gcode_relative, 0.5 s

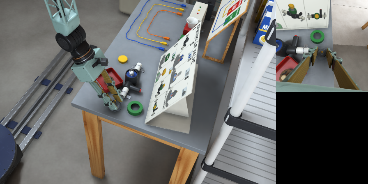R 792 275 43, 54 -5 -84, -9 -100 0, 36. Camera 1111 -443 1083, -18 60 -78, 93 36 6

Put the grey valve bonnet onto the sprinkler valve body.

G91 G1 X3.6 Y56.9 Z66.8 A-0.2 B-0.2 C4.3 S26.9
